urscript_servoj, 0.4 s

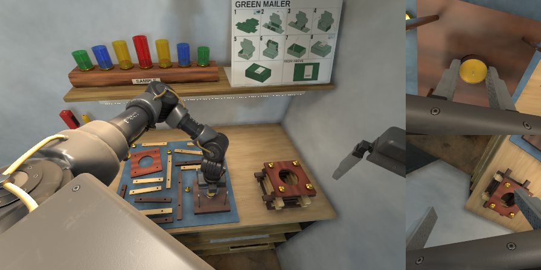R joints 147 19 -125 126 -49 36 -156, 404 -157 468, 0 0 -100, 20 98 0, 110. L joints 78 24 -120 105 -59 -19 25, 422 189 55, 0 0 -100, 60 -80 0, 37. Torso joints 925. Base. Head 32 46. Camera 119 43 762, 59 37 -72, 53 -85 0
servoj([2.5598, 0.3398, -2.1901, 2.1958, -0.8476, 0.6234, -2.7218]) # right
rq_move(0) # right
servoj([1.3610, 0.4200, -2.0893, 1.8248, -1.0225, -0.3309, 0.4292]) # left
rq_move(169) # left
set_torso([0.925])
set_base([0.000, 0.000, 0.0000])
set_head([0.5547, 0.8000])

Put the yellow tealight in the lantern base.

servoj([1.3545, 0.4180, -2.0905, 1.8165, -1.0187, -0.3332, 0.4231]) # left
rq_move(134) # left
set_base([0.000, 0.000, -0.0003])
